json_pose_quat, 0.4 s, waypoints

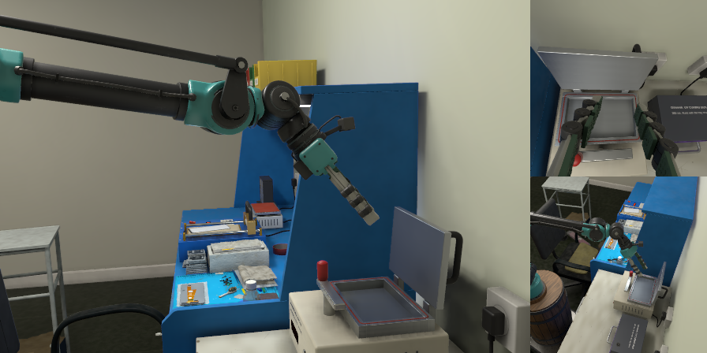R 864 253 311, 63 3 -77, 5 -100 0, 48. Camera 795 -656 517, -13 98 -15, 99 12 -3
{"arm": {"position": [0.864, 0.253, 0.311], "rotation": [0.007, -0.941, -0.025, -0.337], "gripper": 0.048}}

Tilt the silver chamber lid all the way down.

{"arm": {"position": [0.954, 0.235, 0.336], "rotation": [0.018, -0.967, -0.082, -0.239]}}
